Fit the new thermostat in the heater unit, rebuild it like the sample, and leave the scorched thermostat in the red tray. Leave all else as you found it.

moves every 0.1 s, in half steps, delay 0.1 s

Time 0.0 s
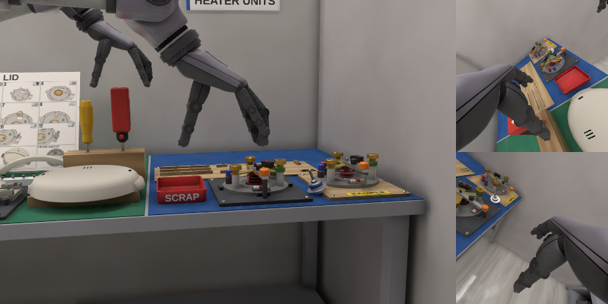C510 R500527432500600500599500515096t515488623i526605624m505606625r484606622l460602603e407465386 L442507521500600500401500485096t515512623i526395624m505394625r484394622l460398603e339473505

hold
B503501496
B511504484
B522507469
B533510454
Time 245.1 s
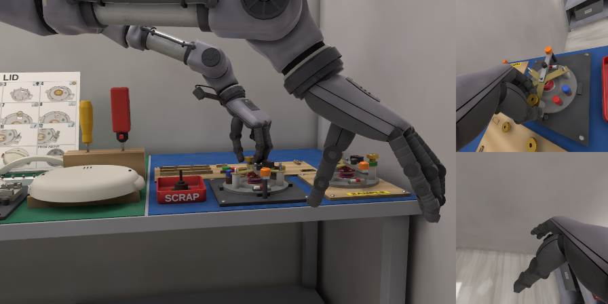C510 R541537374500600500595500470096t515488623i526605624m505606625r484606622l460602603e436475374 L514551518499600501413499550027t516475624i522432625m505434625r488457556l472460551e421467534

L501498496500418497500m500504499
L499498494500414497500m500504499
L498498496500408497500
L500500497500400497500
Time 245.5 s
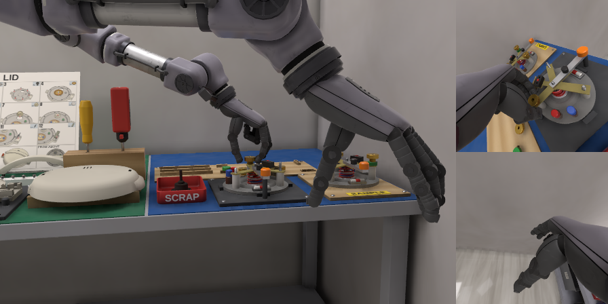C510 R541537375500600500595500470096t515488623i526605624m505606625r484606622l460602603e436475375 L514551518499600500401499490026t516475624i522433625m505436625r488457556l472460551e413476522

L501500496500394497500
L501500496500392500500
L501498498500394500500m500502499
L501498498501392498500
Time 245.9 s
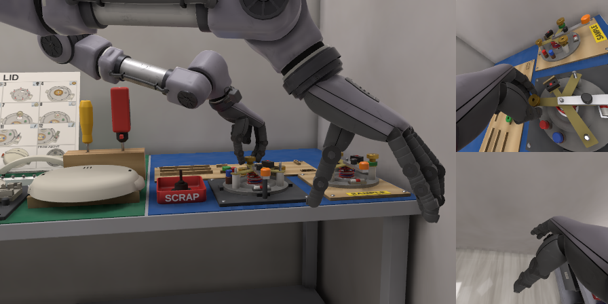C510 R540537375500600500595500470096t515488623i526605624m505606625r484606622l460602603e436475375 L514551518499600500437499423025t516475624i522433625m505437625r488457556l472460551e420485505

L501498496501394498500m500501499
L502498497500392500500m500499500
L502500497500392500500
L501500498500394500500
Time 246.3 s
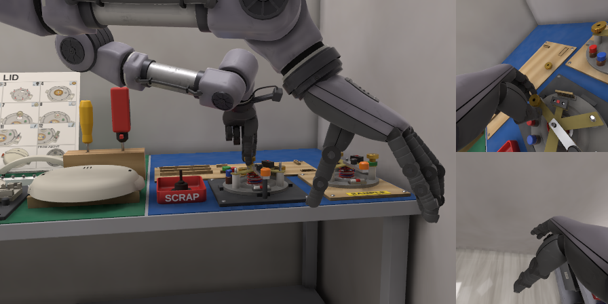C510 R541537375500600500595500470096t515488623i526605624m505606625r484606622l460602603e436475375 L514551517500600500511500401025t516475625i522433625m505438624r488457556l472460551e438487493

L501500498500394500500
L503498500500392500500m500498501r500500501l500500501
L503498500500394500500t499500500i500499500m500495501r500501505l500501504
L502498501500400500500l501502505
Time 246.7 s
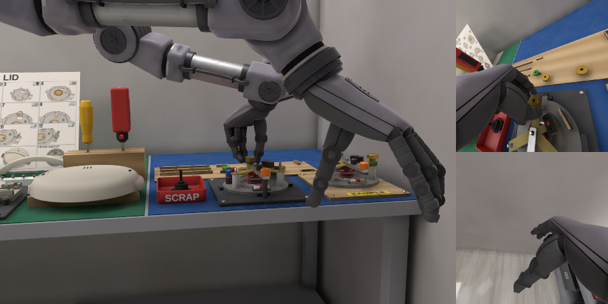C510 R541537375500600500595500470096t515488623i526605624m505606625r484606622l460602603e436475375 L514551517500600500578500438025t516475625i522433625m505436625r488457556l472460552e458480491

L500498500500436500500r500501505l501502506
L500498500r500501505
Lm500499500r500501504l500500503
Lr500501503
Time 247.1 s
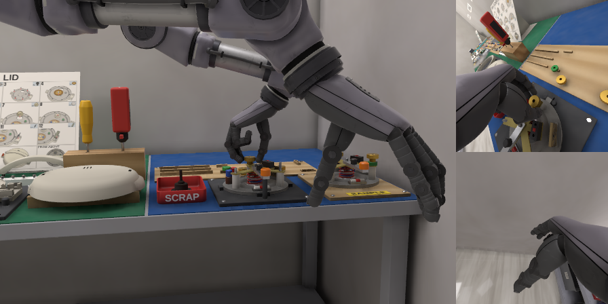C510 R540537375500600500595500470096t515488623i526605624m505606625r484606622l460602603e436475375 L514551517500600501596500471028t515475625i522432625m505432625r489459563l473463558e464477492

Lr500501502
hold
Lt500496500i500503500m500504500
Lt500494500i500504500m500505500
Li500504500m500505500
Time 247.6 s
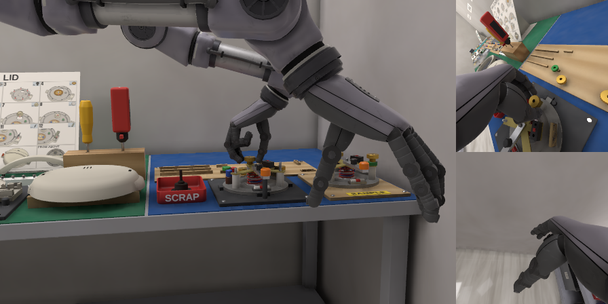C510 R541537375500600500595500470096t515488623i526605624m505606625r484606622l460602603e436475375 L514551517500600500596500471025t515474625i522434625m505434625r489460566l473462559e464476492

Lt500500499i500504500m500505500
L499500502500502500500i500499500m500505500
Li500499500m500505500
L500500500500508500500t501493499i500502499m500501499
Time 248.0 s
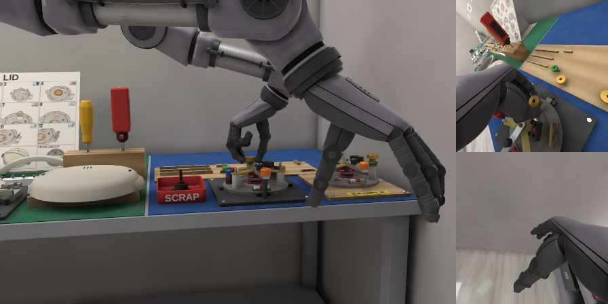C510 R540537375500600500595500470096t515488623i526605624m505606625r484606622l460602603e436475375 L514551517500600500595500470022t515474624i522435625m505439626r489460566l473462559e464477492

L501500498500514500500t501488498i500505499m500502498r500500497l500500498
L500500500500538500500t501491499m500501499
L500500500500574500500m500502499r500500497l500500497
L500502500500596500500t500492498m500504498r500500497
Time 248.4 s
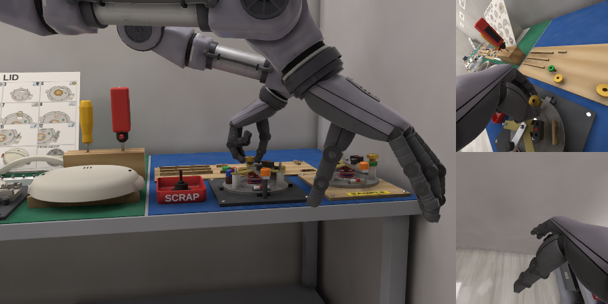C510 R541537374500600500595500470096t515488623i526605624m505606625r484606622l460602603e436475375 L514550517500600500586500449020t515472624i522436625m505438625r489460563l473462557e457480491

L500502500500604500500t500491498i500505499l500500498
L500500500500606500500t500490497i500506498m500505498r500500497l500500498
L500500500501604498500t500489497i499507498r500499497l500500498
L500500500501604498500t500487497i499508498m500506498l500499498
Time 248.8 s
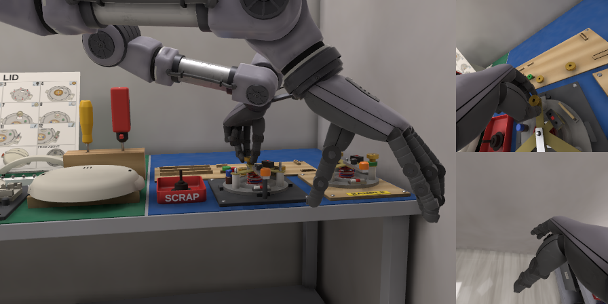C510 R540537375500600500595500470096t515488623i526605624m505606625r484606622l460602603e436475374 L514551517499600500526500403019t515471624i522436625m505439625r489460560l473462555e438487493

L500500500500606500500r500499498l500499498
L500500500498608499500r500499498l500499498
L500500500498606499500t501488497l500499498
L500502497498606499500
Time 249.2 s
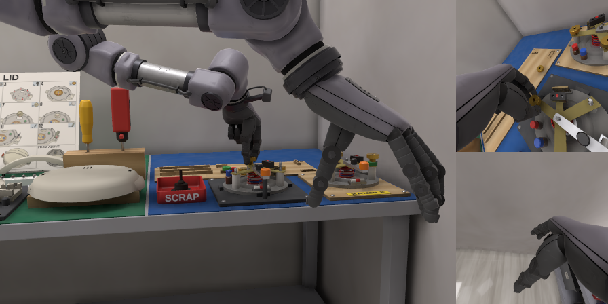C510 R541537375500600500595500470096t515488623i526605624m505606625r484606622l460602603e436475374 L514551517499600500449500414018t515470624i522435626m505439625r488458557l473461552e420485505

L500502497498606499500m500506497r500499499l500499499
L498500499497606498500
L500502497496602499500
L498502499497596500500
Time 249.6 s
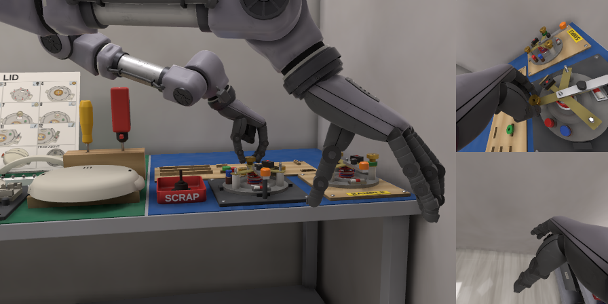C510 R541537375500600500595500470096t515488623i526605624m505606625r484606622l460602603e436475375 L514551517500600501403500476018t515470624i522435626m505438625r488457556l472460551e414476523

L498500499497586500500
L498502499497580500500
L498502499499578502500
L497502498499578502500t501490497
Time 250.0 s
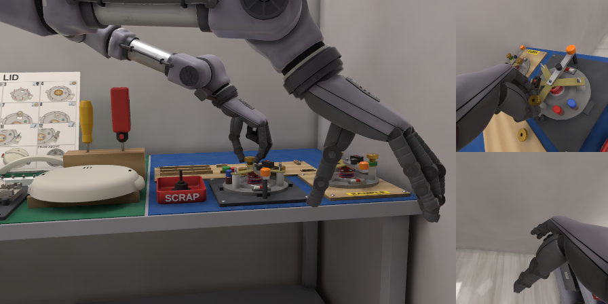C510 R541537375500600500595500470096t515488623i526605624m505606625r484606622l460602603e436475375 L514551517500600501408500539018t515470624i522435626m505438625r488457556l472460551e421467534

L497502498499580502500
L496502499499588502500t501491498i499508498m500505498
L496502499499596502500t501489497m500506498
L496502499499602502500
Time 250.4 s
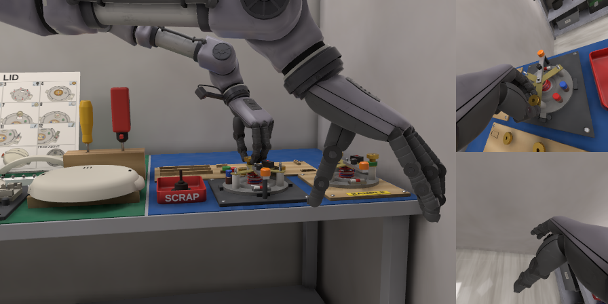C510 R541537375500600500595500470096t515488623i526605624m505606625r484606622l460602603e436475375 L515551517500600501448499586019t514470624i522435626m505438625r488457556l472460551e435464534

L496502499499606502500i499509497
L496502499500606503500t502489497
L496502499503608502500t502490498i499507498
L496502499503606502500t502491498m500505498
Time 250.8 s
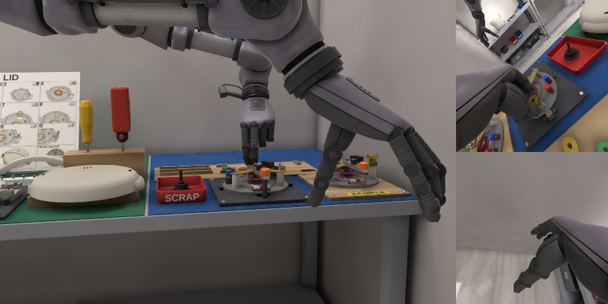C510 R541537375500600500595500470096t515488623i526605624m505606625r484606622l460602603e436475375 L515551517501600500524500597018t514471624i522436625m505439625r488457556l472460551e456469518

L496500502500608503500t502489497
L496500502500608503500t501487496i499507498
L497500500503600502500
L497500500504568501500
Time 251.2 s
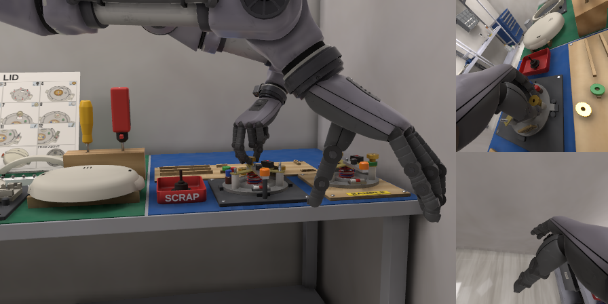C510 R541537375500600500595500470096t515488623i526605624m505606625r484606622l460602603e436475375 L514551517500600499586500551018t516471624i522436625m505440625r488457556l472460551e471469500

Lt499487497
hold
hold
Lt498490497i500506498m500502499
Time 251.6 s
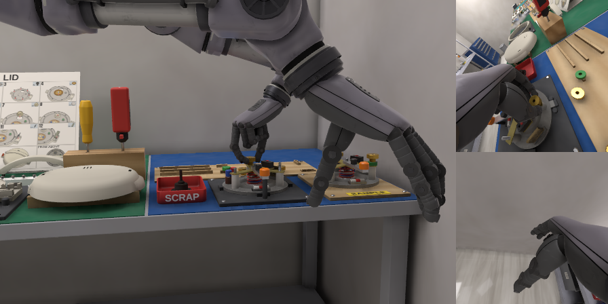C510 R541537375500600500595500470096t515488623i526605624m505606625r484606622l460602603e436475375 L514551517500600500594500533018t517472625i522436625m505440625r488457556l472460551e471469498

L498502503500496500500t499496499i500502500m500501500
L499502502500486500500t500501500i500499500m500499500
L499502502500476500500
L499502502501458498500i500499500m500499500
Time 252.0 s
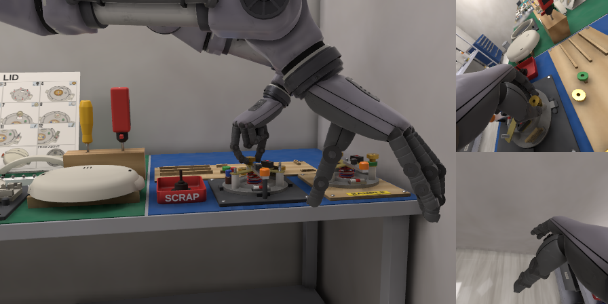C510 R541537375500600500595500470096t515488623i526605624m505606625r484606622l460602603e436475375 L514551517499600500591501542021t517474625i522436625m505439625r488457556l472460551e472468499

L499500502501442498500t500500499i500499500m500499500
L499500502500436500500t500502500i500497500m500497500
L499500502498438499500t501503500m500497500
L500500500498460499500
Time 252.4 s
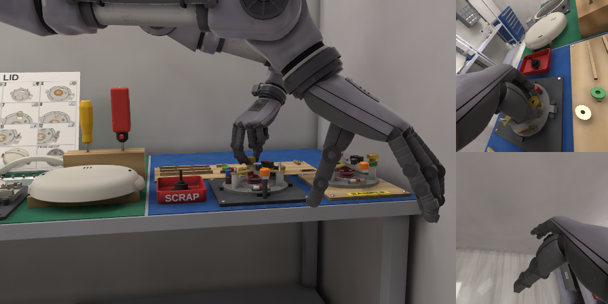C510 R541537375500600500595500470096t515488623i526605624m505606625r484606622l460602603e436475375 L514551517500600501564500577026t517476625i522433625m505436625r488457556l472460551e465469509

L500500500498484499500t500501500i500499500m500496500r500501503l500501502
Lt499498500r500502506l500501504
Lt498498500m500497500r500503507l500501504
Lr500501506l500501505
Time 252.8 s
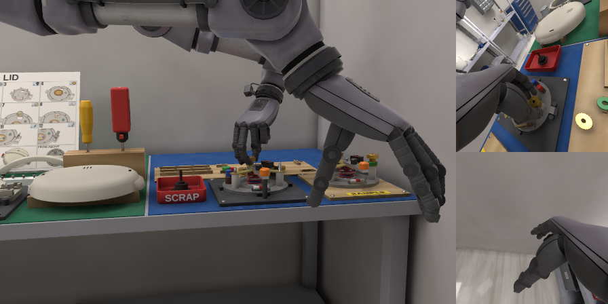C510 R541537375500600500595500470096t515488623i526605624m505606625r484606622l460602603e436475375 L514551517500600500559500581028t516476625i522432625m505433625r489460561l473461554e464469511

Lr500500504l500501504
Lt499495500i500503500m500503500r500500503l500501504
Lt500494500i500505500m500504500
Lt500499499m500504500
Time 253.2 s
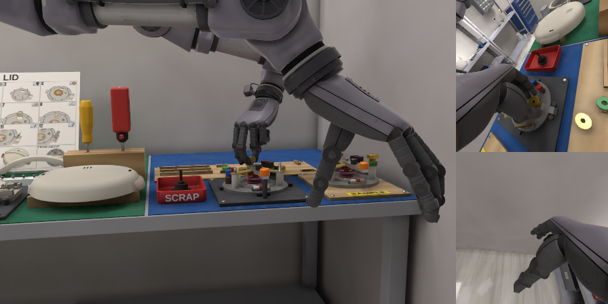C510 R541537375500600500595500470096t515488623i526605624m505606625r484606622l460602603e436475375 L514551517500600500559500581024t515474625i522435625m505434625r489460566l473462559e464469511

L500502500500502500500t500500499i500505500m500504500
Li500501500m500504500
L500500500500502500500m500504500
L500498500500506500500m500502500
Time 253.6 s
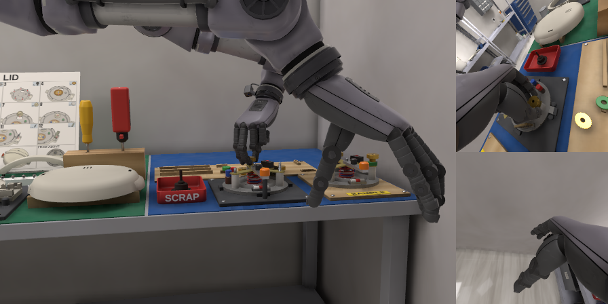C510 R541537375500600500595500470096t515488623i526605624m505606625r484606622l460602603e436475375 L514551517500600500560500580022t515475624i522437626m505438625r489460566l473462560e464469510

L500500500500514500500t500495499i500504499m500501499r500500499l500500499
L500500500500530500500t501492499i500505499m500502499r500500497l500500497
L500500500500550500500t501493499m500502499
L500500500502564501500t500493499m500503499r500500497l500500498
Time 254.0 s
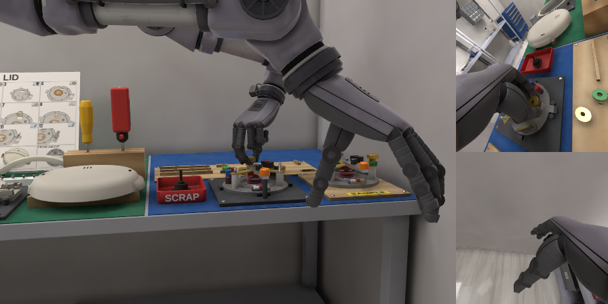C510 R541537375500600500595500470096t515488623i526605624m505606625r484606622l460602603e436475375 L514551517500600499576500565020t516473624i522438626m505438625r489460564l473462557e468468505

L501500498502570501500t499492498i500505498m500504498r500500497l500500498
L501500498500554500500t498491498i500506498r500500497l500500498
L501498498500524500500t498490497i499507498m500504498r500500497l500500498
L500498500502506501500t498489497r500499497l500500498
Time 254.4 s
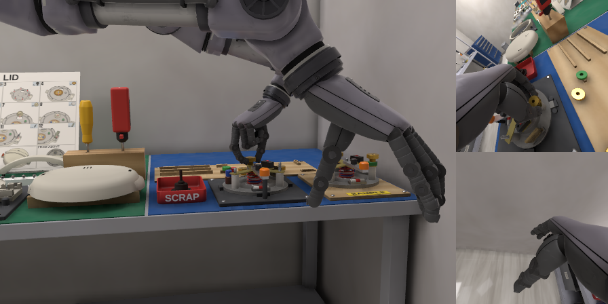C510 R540537375500600500595500470096t515488623i526605624m505606625r484606622l460602603e436475375 L514551517500600499594500533019t516473624i522438625m505439625r489460560l473462555e471469498

L500500500t498488497m500504498r500499497l500499498
Ll500499498
Lr500499498l500499498
Lt499494498i500503499m500502499r500499500l500500499
Lt501500500i500499500m500500501r500500501l500501501
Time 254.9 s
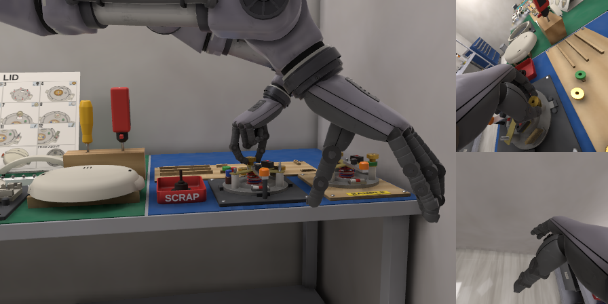C510 R541537375500600500595500470096t515488623i526605624m505606625r484606622l460602603e436475375 L514551517500600500594500533021t516474624i522437625m505439625r488459558l473462553e472469498

Lt500501500m500499500
hold
Lt499501500i500499500m500499500
Lm500498500
Lt500505500i500495500m500495500
Lt500505500i501493500m500492500r500501504l500500503
Lt500503500r500501506l500500505
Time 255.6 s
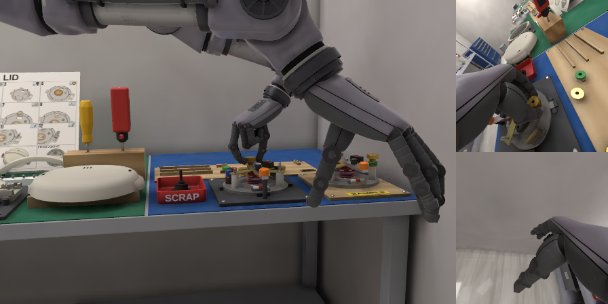C510 R541537375500600500595500470096t515488623i526605624m505606625r484606622l460602603e436475375 L514551517500600500594500533031t516478624i522432625m505433625r488459559l473462554e472469498

Lt499500500r500501506
Lt499498500r500500504l500500503
hold
L500488500501490498500t500499500l500500501
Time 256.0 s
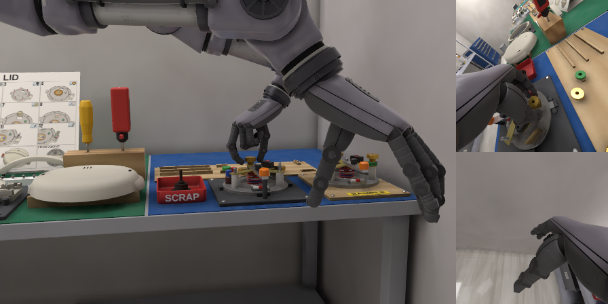C510 R541537375500600500595500470096t515488623i526605624m505606625r484606622l460602603e436475375 L514551517500600500594500533033t515478624i523429625m505430625r489460565l473462559e472469498

L500470500501470498500r500500501
L498458506500446500500m500499500
L498452509498426499500
L497458510498412499500
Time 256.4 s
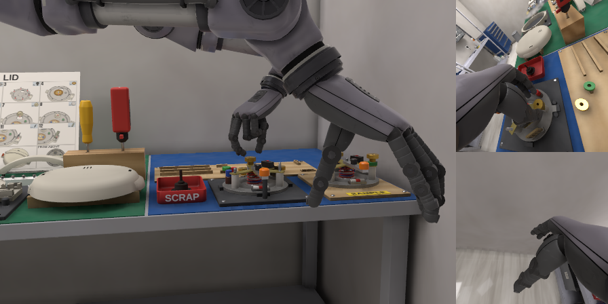C510 R541537374500600500595500470096t515488623i526605624m505606625r484606622l460602603e436475374 L514543518501600501576499565033t515478624i523429625m505429625r489460566l473462559e462469512

L496480515497406500500
L497494518497402500500
L497498520497400500500
L496500522497400498500
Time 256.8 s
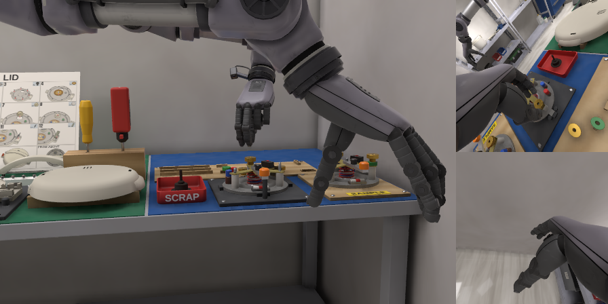C510 R541537375500600500595500470096t515488623i526605624m505606625r484606622l460602603e436475374 L513540521499600501514499599034t515478624i523429625m505429625r489460566l473462559e447463531

L497500520497402498500
L497498520498400499500
L497500520500400497500
L497500520500408497500
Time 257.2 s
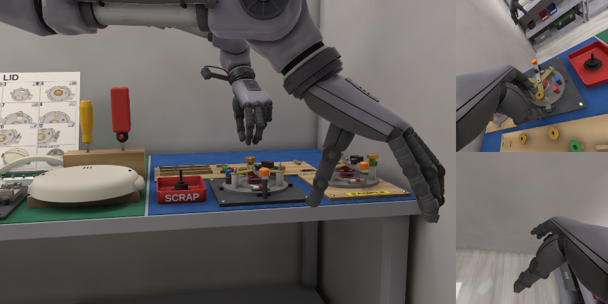C510 R541537375500600500595500470096t515488623i526605624m505606625r484606622l460602603e436475374 L513540526499600501444498583034t515478624i523429625m505429625r489460566l473462559e433450546

L498500516498422499500
L499498512500432497500
L498500509500438497500
L498500509500438497500
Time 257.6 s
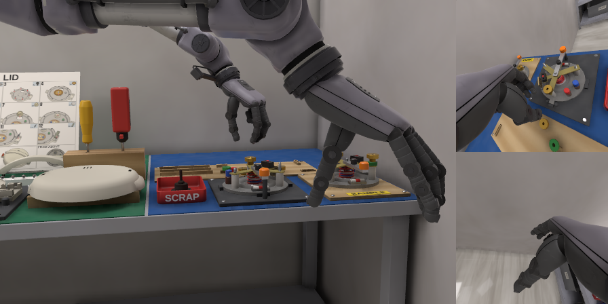C510 R540537375500600500595500470096t515488623i526605624m505606625r484606622l460602603e436475374 L512540529499600500410499543034t515478624i523429625m505429625r489460566l473462559e423448548

L500500513500436497500
L499500512500434497500
L498500516501422498500
L497500518501410498500
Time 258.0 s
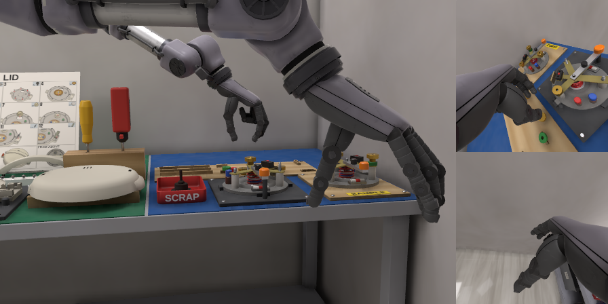C510 R540537375500600500595500470096t515488623i526605624m505606625r484606622l460602603e436475375 L512540532499600499400499493034t515478624i523429625m505429625r489460566l473462559e415456543

L500500520501404498500
L500500520501402498500
L499500522503400500500
L497508520502406501500
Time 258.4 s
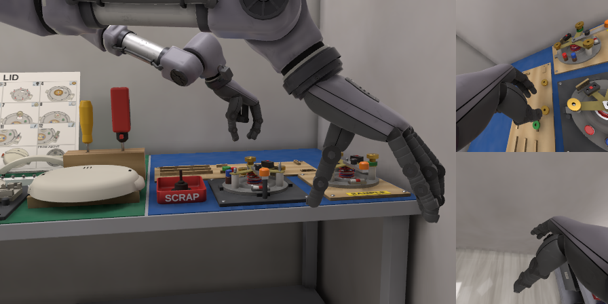C510 R540537375500600500595500470096t515488623i526605624m505606625r484606622l460602603e436475375 L511540536500600499431500428034t515478624i523429625m505429625r489460566l473462559e416469532

L499536514502426501500
L498564509502450501500
L497568500502476501500
L498554499
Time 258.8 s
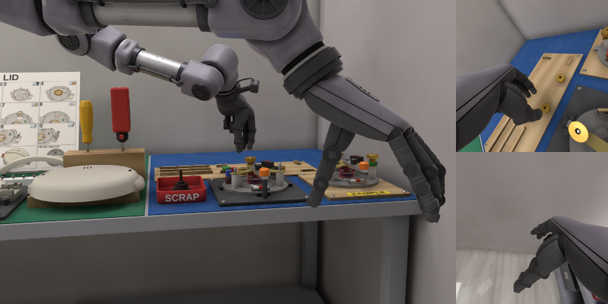C510 R541537374500600500595500470096t515488623i526605624m505606625r484606622l460602603e436475375 L511551538500600500464500407034t515478624i523429625m505429625r489460566l473462559e423479517

L500528500
L500508500500500500500
hold
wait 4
L500500503
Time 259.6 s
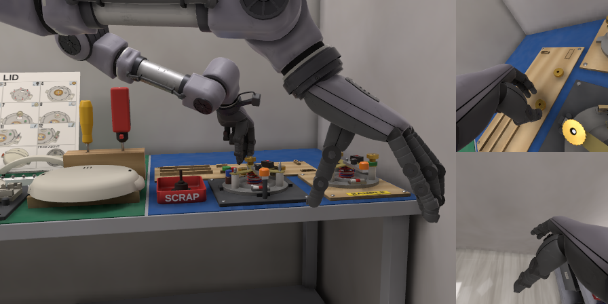C510 R541537375500600500595500470096t515488623i526605624m505606625r484606622l460602603e436475375 L511554538500600500464500407034t515478624i523429625m505429625r489460566l473462559e424481515

hold
hold
hold
L501516498
